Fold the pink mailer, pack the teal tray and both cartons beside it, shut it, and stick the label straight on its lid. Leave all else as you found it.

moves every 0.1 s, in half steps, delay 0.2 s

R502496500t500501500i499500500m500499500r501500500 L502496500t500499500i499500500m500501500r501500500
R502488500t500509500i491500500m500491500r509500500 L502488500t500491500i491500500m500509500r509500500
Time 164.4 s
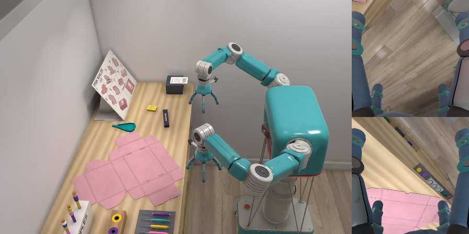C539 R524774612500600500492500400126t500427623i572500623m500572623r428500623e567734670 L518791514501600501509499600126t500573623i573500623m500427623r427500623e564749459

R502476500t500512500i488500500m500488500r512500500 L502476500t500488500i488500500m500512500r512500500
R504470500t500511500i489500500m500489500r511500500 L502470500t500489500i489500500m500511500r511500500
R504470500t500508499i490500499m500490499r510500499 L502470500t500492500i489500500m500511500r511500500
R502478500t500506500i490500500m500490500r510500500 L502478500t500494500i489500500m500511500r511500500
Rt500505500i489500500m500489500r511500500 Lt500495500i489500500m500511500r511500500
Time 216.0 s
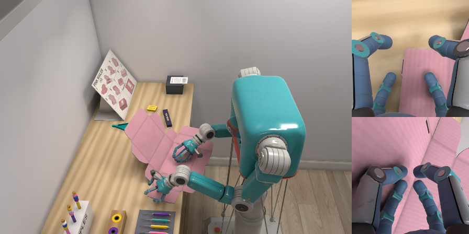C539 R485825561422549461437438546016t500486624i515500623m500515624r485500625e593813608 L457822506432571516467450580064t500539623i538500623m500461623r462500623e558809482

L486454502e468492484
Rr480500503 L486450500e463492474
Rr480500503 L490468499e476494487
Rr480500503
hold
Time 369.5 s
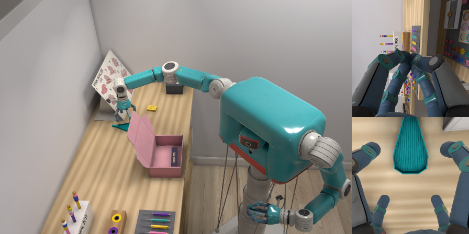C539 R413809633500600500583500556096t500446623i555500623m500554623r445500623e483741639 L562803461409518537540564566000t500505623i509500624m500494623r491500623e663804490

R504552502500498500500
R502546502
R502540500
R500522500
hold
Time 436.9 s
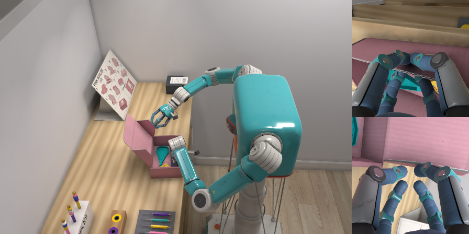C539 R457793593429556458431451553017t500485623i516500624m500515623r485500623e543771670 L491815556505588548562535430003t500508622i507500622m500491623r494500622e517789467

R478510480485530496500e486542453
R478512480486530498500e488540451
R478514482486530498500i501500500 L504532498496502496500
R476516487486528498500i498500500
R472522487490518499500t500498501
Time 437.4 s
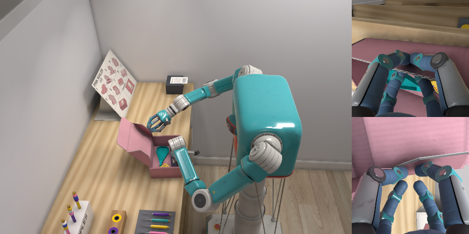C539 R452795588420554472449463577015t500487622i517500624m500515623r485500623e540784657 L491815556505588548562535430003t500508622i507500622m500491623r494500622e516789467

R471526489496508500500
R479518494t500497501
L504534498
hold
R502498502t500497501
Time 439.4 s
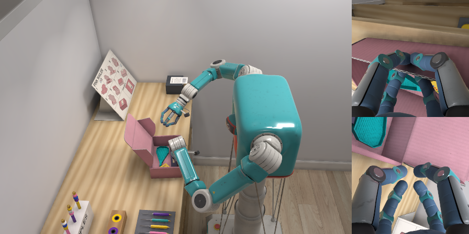C539 R472793597436558449423445533017t500485623i515500624m500515623r486500623e552764679 L491815556504587548562536430003t500508622i507500622m500491623r494500622e517789467

hold
hold
hold
R498500500
L504534496
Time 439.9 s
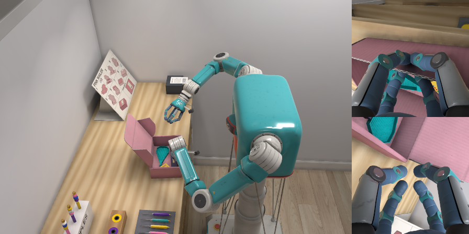C539 R477792601440559447422443525017t500485623i515500624m500515623r486500623e556755684 L491815556504587548562536430003t500508622i507500622m500491623r494500622e517789467

L504528481496506496500
L504524465496512496500
L503520455493514495500
L503516455494512497500
L502514470
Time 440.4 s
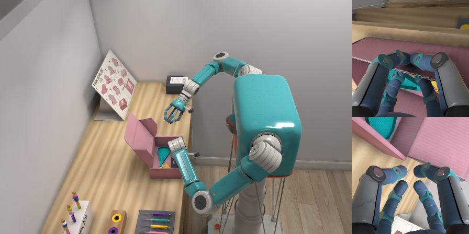C539 R476792601440559447422443525017t500485623i515500624m500515623r486500623e556755684 L491815553507587548558536427003t500507622i507500622m500491623r494500622e517789464

hold
hold
L500498500500500500500
hold
hold
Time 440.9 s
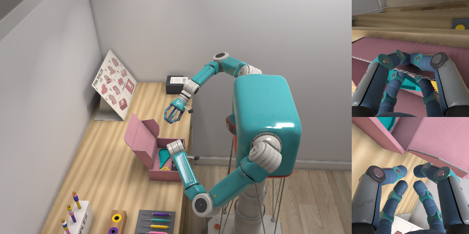C539 R476792601440559447422443525017t500485623i515500624m500515623r486500623e556755684 L492815549509588547555535424002t500507622i506500622m500492623r494500622e517789460

hold
hold
R498500502491504489500t500494499i506500499m500505500r494500500 L504506498500502498500t500481487i473500478m500528478r528500478
R495502505481510478500t500486499i514500499m500514500r485500500 L504512496498502496500t500495497i493500496m500507496r508500496
R493502507479512474500t500479500i522500500m500521500r478500500 L504514496t500501500i501500500m500499500r499500500
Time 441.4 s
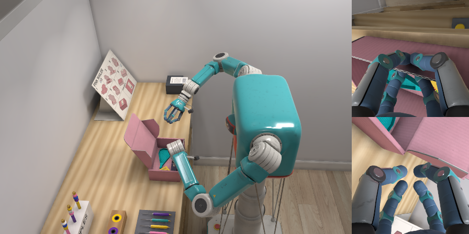C539 R476792601440560447421444526017t500485623i515500624m500515623r485500623e556755684 L491815548508588547555535424002t500507622i506500622m500492623r494500622e517789460

R495502505479512474500t500475500i526500500m500526500r474500500 Lt500502500i502500500m500498500r498500500
R493500505479512474500t500473500i528500500m500528500r472500500 L504514496t500503500i503500500m500497500r497500500
R493500505479512474500t500473500i529500500m500529500r471500500 L502506498498500498500t500505500i506500500m500496500r494500500
R495500505479512476500t500473500i529500500m500529500r471500500 L502484498t500516500i516500500m500486499r483500500
R495502505479512474500t500480499i522500499m500522499r478500499 L502462500t500521500i519500500m500479499r477500499
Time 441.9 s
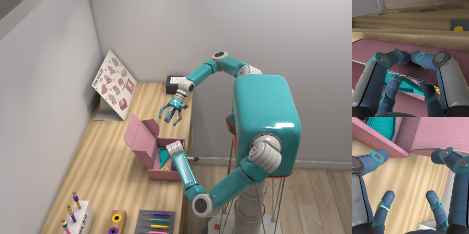C539 R474793602449562441415472544082t500451623i546500624m500546624r454500624e555754683 L492817548510588546555534424010t500511622i510500623m500488623r490500623e517789460

R493502507479512474500t500489499i512500499 L500452500t500514500m500485500r484500500
R491502505479512474500 L498452502500498500500i509500501m500492501
R489504505481514474500r499500500 L496454504502494498500t500500501r498500501
R487502506481514474500 L493456507504488496500t500500501
R483502506479512476500 L489458509503480494500
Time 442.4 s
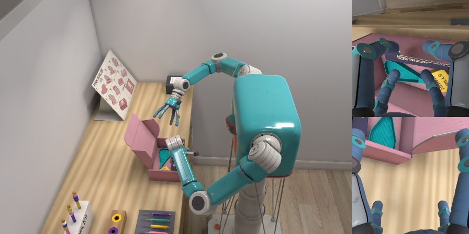C539 R472794603457561434418503557126t500427623i573500623m500573623r427500623e553755683 L491807548510588546556533424046t500530623i529500623m500470623r470500623e514786461

R479506507479512476500 L486460514503474492500
R471508509479512476500 L484462514503470492500
R463508510479512476500 L481462512503468492500
R457508509481512474500 L482460514505468489500
R455510509481512474500 L480462514505470489500
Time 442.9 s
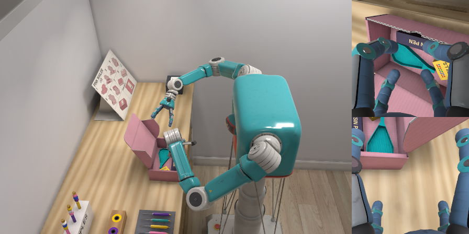C539 R465796606463557427429534562126t500427623i573500623m500573623r427500623e550760679 L487797551506586550574530440047t500530623i529500623m500470623r470500623e511783465

R455510509479514476500 L477464513505470491500
R453510510479514476500 L476462515503468492500
R453510510481512474500 L472460515503470490500
R453510510481512474500 L464458516505472491500
R455510509479514476500 L454452520505470491500
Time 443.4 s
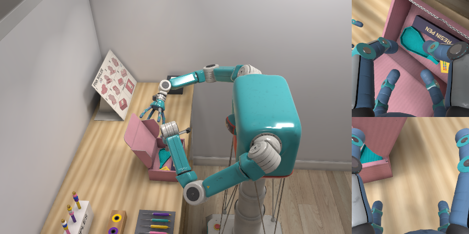C539 R452799608467550420449561560126t500427623i573500623m500573623r427500623e541766671 L480786555499584554591523466047t500530623i529500623m500470623r470500623e508780470

R455510509479514476500 L448448522503470492500
R456512505479512476500 L442446523503470492500
R459514495481510478500 L436446522505468491500
R464522472490508487500 L436448522505468491500
R468530449 L436448522505470491500
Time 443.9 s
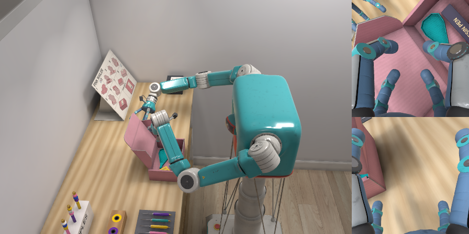C539 R439803610469541415472582550126t500427623i573500623m500573623r427500623e529769659 L466773561491583556599515494047t500530623i529500623m500470623r470500623e502770479

R478526436 L438448521505470491500
R486514429 L436450520505468491500
R494508428e485504474 L436460520503468492500
R498504428500500500500 L435468516503468492500
R502502435 L437476511505470491500
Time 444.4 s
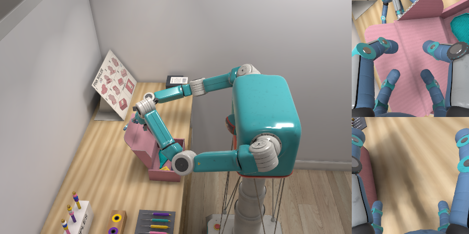C539 R432810594468540414477584548126t500427623i573500623m500573623r427500623e520771645 L447761567483582555597504523047t500530623i529500623m500470623r470500623e497755489

R508500449500498502500 L439482509505470491500
R520498467502498504500 L441486509503472492500
R527496487503498506500 L453490508503476494500
R520496498 L474494503502484498500
L492496499
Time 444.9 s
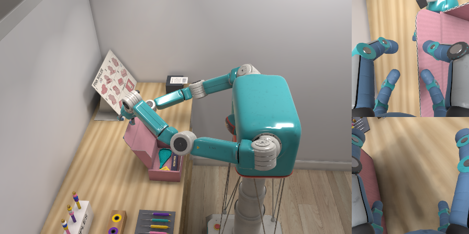C539 R434810580468541414475583549126t500427623i573500623m500573623r427500623e520773642 L429756570476582552587494549047t500530623i529500623m500470623r470500623e497737500

hold
hold
hold
hold
R502494500 L504498498
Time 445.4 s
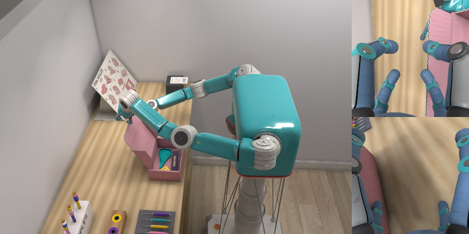C539 R436810580468541414474583549126t500427623i573500623m500573623r427500623e522774644 L427756571474582551585494553047t500530623i529500623m500470623r470500623e498732503

hold
R502496500
hold
hold
R504498502500502498500 L512514503502504502500
R507500505498504496500 L521532508504506502500
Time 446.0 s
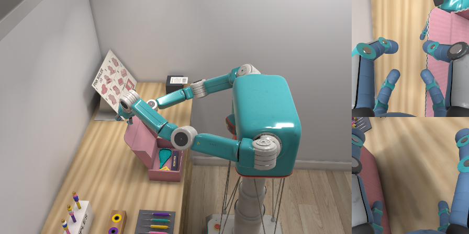C539 R436810580468541414474583549126t500427623i573500623m500573623r427500623e522774645 L427756570474582551585494553047t500530623i529500623m500470623r470500623e498733503

R507502505498504496500 L523538503
R507502505498504496500 L522534501
R507502507499504494500 L520532498
R507500505499504494500 L516528498
L510516499502500500500
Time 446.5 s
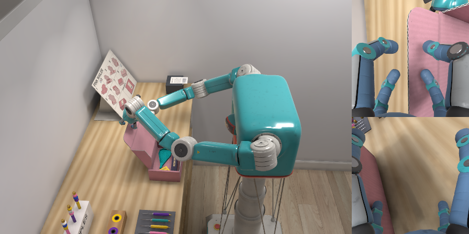C539 R437811581467540415478585548126t500427623i573500623m500573623r427500623e523774646 L432765571475581553586493551047t500530623i529500623m500470623r470500623e497744499

R502498502
hold
hold
Lt500495500m500505500r504500500
Lt500494500m500506500r505500500
Lt500494500m500506500r505500500
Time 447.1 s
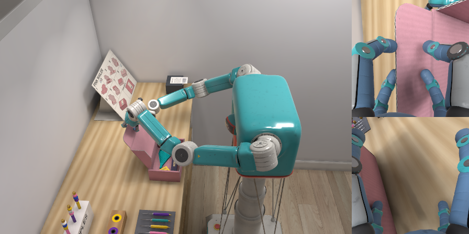C539 R437811582467541415481585548126t500427623i573500623m500573623r427500623e524774647 L433768571475580554586493551047t500530623i531500624m500470623r470500623e498750497

Lt500494500m500506500r505500500
Lt500494500m500506500r505500500
Lt500494500m500506500r506500500
Lt500494500m500506500r506500500
Lt500494499m500501499r506500499
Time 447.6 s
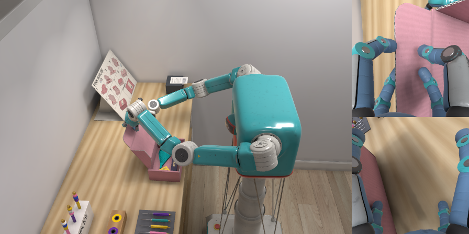C539 R437811582467541415481585548126t500427623i573500623m500573623r427500623e524775647 L433768571475580554586493551030t500521623i531500624m500478624r476500624e498750497

Lt500494499r507500499
Lt500495500r507500499
Lt500496500r506500499
Lt500496500r506500499
Lt500495500r507500499
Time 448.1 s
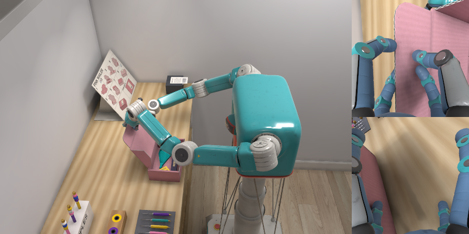C539 R437811582467541415481585548126t500427623i573500623m500573623r427500623e524775647 L433768571475580554586493550019t500512623i532500624m500480623r481500624e498749497

Lt500496500
Lt500496500r507500499
Lt500496500m500501500r507500499
Lm500501500r508500499
Lr508500499
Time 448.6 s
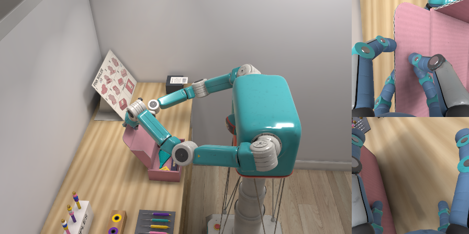C539 R437811582467541415481585548126t500427623i573500623m500573623r427500623e524775647 L433768571475580554586493550013t500506623i532500624m500479623r485500624e498749497

L502498500500500502500i497500499m500501500r509500498
Lr510500498
Lt500497499i493500498m500506498r509500496
Lt500493496i486500496m500513495r514500492
Lt500489493i479500493m500520491r521500486
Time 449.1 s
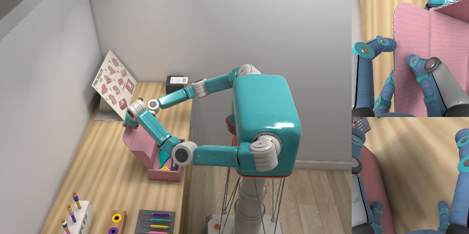C539 R437811582467541415481585548126t500428623i573500623m500573623r427500623e524774647 L434768571475580554586493550012t500503623i532500624m500477624r489500626e498750497

Rt500500501 Lt500496497i489500497m500510496r511500493
Lt500501500i493500498m500505498r507500496
Lm500505498
hold
Rt500500499
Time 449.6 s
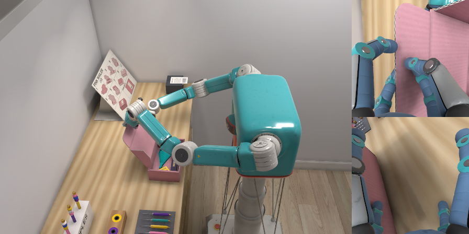C539 R438811582467541415481585548126t500427624i573500623m500573623r427500623e524774647 L433768571475580555586493550006t500499621i531500623m500480623r491500624e498750497

hold
Lr507500497
Lr506500497
hold
Rt500499500
hold
hold
hold
hold
hold
Lt500501500
hold
Lr505500497
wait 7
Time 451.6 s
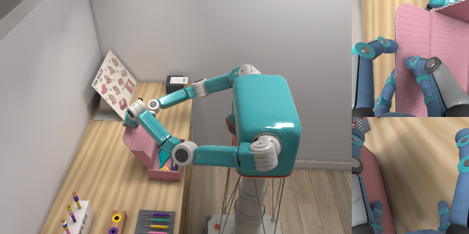C539 R437811582467541415481585548126t500427623i573500623m500573623r427500623e524775647 L433768571475580555586493550006t500500620i530500623m500480623r490500624e498750497

hold
hold
hold
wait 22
Lr505500498
hold
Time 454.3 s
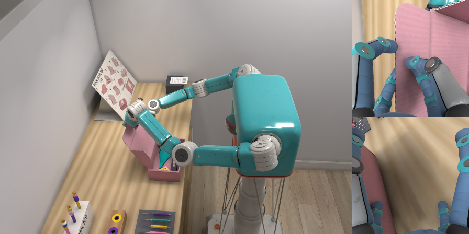C539 R437811582467541415481585548126t500427623i573500623m500573623r427500623e524774647 L433768571475580555586493550006t500500620i530500623m500480623r490500624e498750497

hold
hold
hold
Lr504500497
Lt500501500
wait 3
L526490497498502504500
L552482496499502506500t500501501
L568482494501502508500r505500498
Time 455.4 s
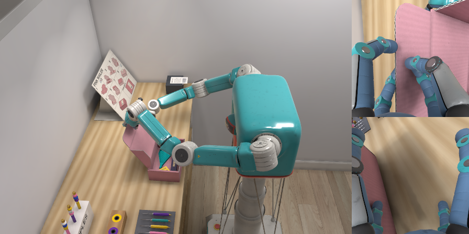C539 R437811582467541415481585548126t500427623i573500623m500573623r427500623e524774647 L433768571475580554586493550006t500500620i530500623m500480623r490500623e498750497

L572484494501502510500
L573488491501502508500e509542471
L575496491499500508500
L573504491499500508500
L572508492499502510500t500499499i491500498m500505498r508500496
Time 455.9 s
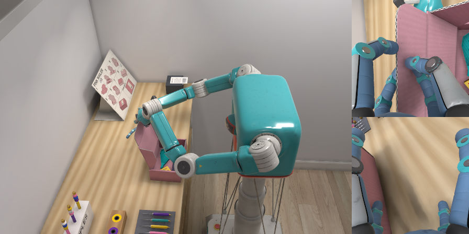C539 R437811582467541415481585548126t500427623i573500623m500573623r427500623e524774647 L449762569469577556587500549005t500500620i529500622m500481623r490500623e500762490

L566510492502502520500t500494496i485500495m500512494r516500491
L564512492503500528500t500491494i482500493m500516491r520500487
L558516493504500530500t500491495
L550516494503500528500m500515492
L530512496502502516500i486500494r520500487
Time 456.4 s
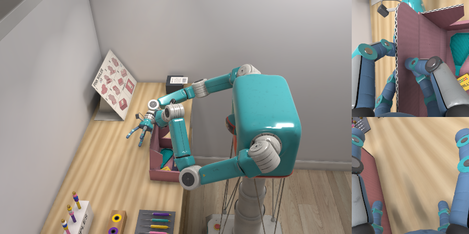C539 R438811582467541415481585548126t500427623i573500623m500573623r427500623e524774647 L467764566456569557586513549001t500499619i525500622m500485621r492500623e505774484

Lr520500488
hold
hold
L522514499502500514500
L544524495503502526500
